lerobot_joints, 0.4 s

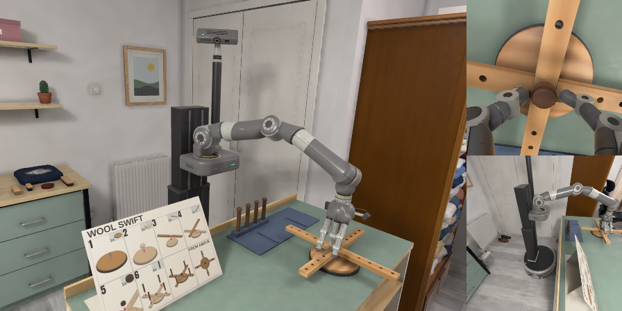R joints -16 71 -28 47 6 79 53, 804 66 93, 0 0 -100, 15 -99 0, 43, tips 0 -34 176, 30 123 158, 0 33 178, -30 123 158. Torso joints 852. Base. Camera 1265 -997 710, -69 68 -25, 70 72 4
{"j1.pos": -16.1, "j2.pos": 71.0, "j3.pos": -28.2, "j4.pos": 47.0, "j5.pos": 6.5, "j6.pos": 79.1, "j7.pos": 52.9, "grip.pos": 28, "thumb_x.pos": 0.0, "thumb_y.pos": -34.1, "thumb_z.pos": 175.6, "index_x.pos": 30.3, "index_y.pos": 122.6, "index_z.pos": 158.5, "middle_x.pos": 0.0, "middle_y.pos": 32.5, "middle_z.pos": 178.1, "ring_x.pos": -30.3, "ring_y.pos": 122.9, "ring_z.pos": 158.4, "t1.pos": 851.8, "forward.pos": 0.0, "left.pos": 0.0, "turn_left.pos": 0.0}

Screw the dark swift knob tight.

{"j1.pos": -12.2, "j2.pos": 69.6, "j3.pos": -18.1, "j4.pos": 46.8, "j5.pos": -3.1, "j6.pos": 77.3, "j7.pos": 7.9, "grip.pos": 28, "thumb_x.pos": 0.0, "thumb_y.pos": -33.8, "thumb_z.pos": 175.6, "index_x.pos": 30.3, "index_y.pos": 124.6, "index_z.pos": 156.9, "middle_x.pos": 0.0, "middle_y.pos": 33.2, "middle_z.pos": 177.4, "ring_x.pos": -30.3, "ring_y.pos": 124.4, "ring_z.pos": 156.8, "t1.pos": 851.8, "forward.pos": 0.0, "left.pos": 0.0, "turn_left.pos": 0.0}
